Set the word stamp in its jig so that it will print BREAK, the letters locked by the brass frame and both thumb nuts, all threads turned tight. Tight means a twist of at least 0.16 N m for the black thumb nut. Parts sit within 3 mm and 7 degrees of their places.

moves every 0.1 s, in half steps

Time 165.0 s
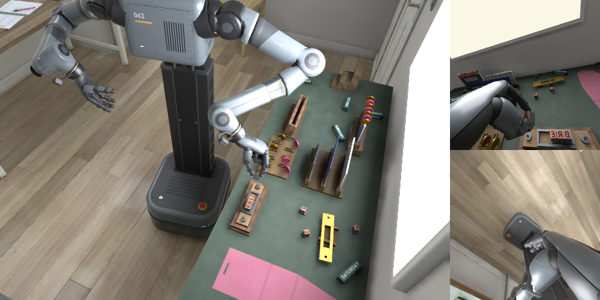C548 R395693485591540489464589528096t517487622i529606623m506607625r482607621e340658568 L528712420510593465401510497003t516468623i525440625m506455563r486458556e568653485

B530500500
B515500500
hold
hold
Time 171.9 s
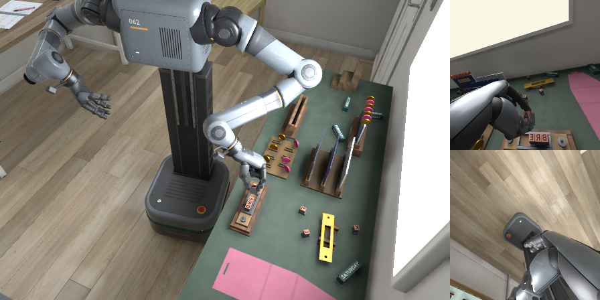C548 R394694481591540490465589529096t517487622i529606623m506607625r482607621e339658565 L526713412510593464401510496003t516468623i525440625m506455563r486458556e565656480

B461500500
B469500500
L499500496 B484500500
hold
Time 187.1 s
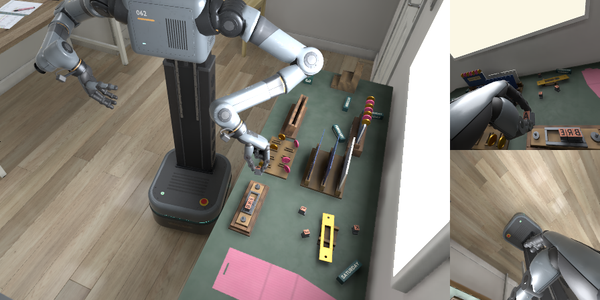C548 R397694493591540489465589529096t517487622i529606623m506607625r482607621e342658578 L530712428510593466401510497003t516468623i525440625m506455563r486458556e569656497

B501500500
B510500500
B524500500
B536500500
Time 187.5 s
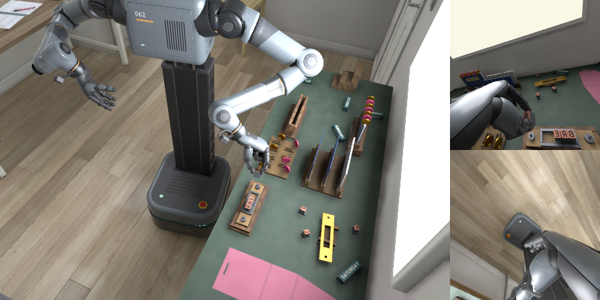C548 R396693488591540489464589528096t517487622i529606623m506607625r482607621e341658573 L529712423510593465401510497003t517468624i525440625m506455563r486458556e568656492

B539500500
B531500500
B516500500
hold
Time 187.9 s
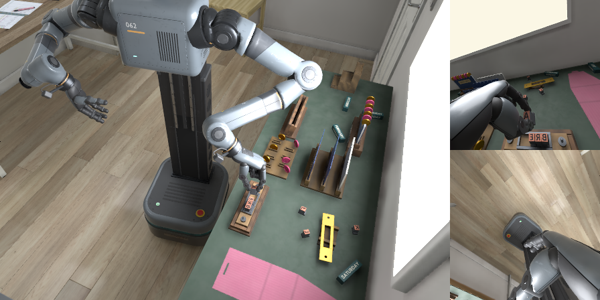C548 R392694474591540490465589529096t517487622i529606623m506607625r482607621e338658560 L526713409511594466401510497003t517468624i525440625m506455563r486458556e565656479

hold
hold
hold
hold
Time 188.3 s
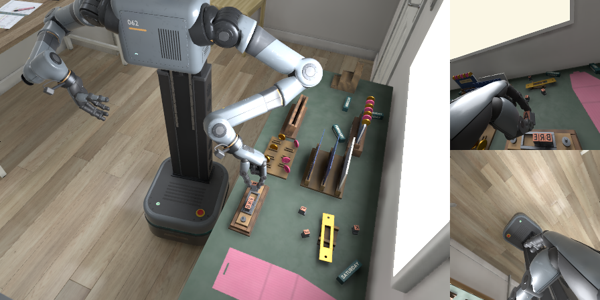C548 R393694476591540489465589529096t517487622i529606623m506607625r482607621e338658561 L526712411510593466401510497003t517468624i525440625m506455563r486458556e565656480

hold
hold
L499496494
L496496481
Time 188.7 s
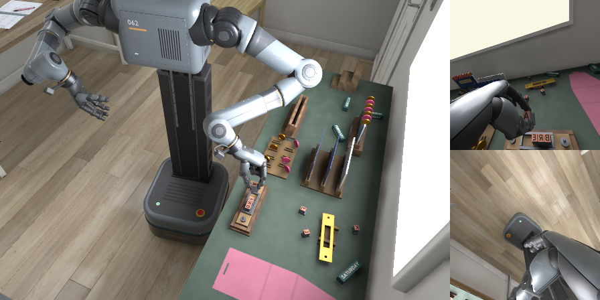C548 R393693476591540489465589528096t517487622i529606623m506607625r482607621e338658560 L526712410510593466401510497003t517468624i525440625m506455563r486458556e565656479

L494500475498500500500
L495502477496500501500
L497502486
hold
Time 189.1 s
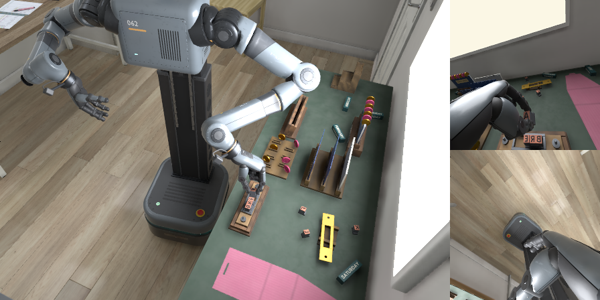C548 R393694476591540489465589529096t517487622i529606623m506607625r482607621e338658561 L525712406510593464401509496003t517468624i525440625m506455563r486458556e563658477

hold
hold
B499500500
B490500500
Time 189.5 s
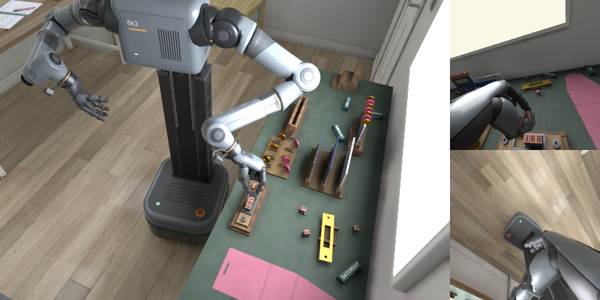C548 R393694476591540489465589529096t517487622i529606623m506607625r482607621e338658561 L525712406510593464400509497003t517468624i525440625m506455563r486458556e563658477

L500498502 B475500500
B463500500
B461500500
B470500500
